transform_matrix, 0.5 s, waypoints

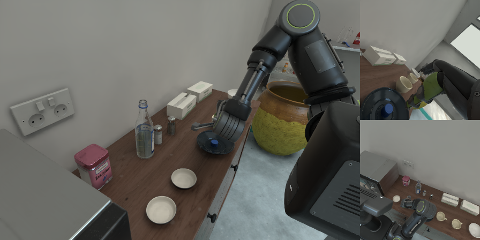R 363 -238 163, 17 -55 -82, 23 -79 57, 83, tips 16 -2 114, 25 98 111, 7 102 114, -12 46 63, -26 44 58. Camera 211 369 527, 39 -75 -54, -86 -50 6
matrix: 0.958 0.234 0.168 0.363 0.288 -0.786 -0.547 -0.238 0.004 0.572 -0.820 0.163; gripper: 0.083; thumb: 0.016 -0.002 0.114; index: 0.025 0.098 0.111; middle: 0.007 0.102 0.114; ring: -0.012 0.046 0.063; little: -0.026 0.044 0.058

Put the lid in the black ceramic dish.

done
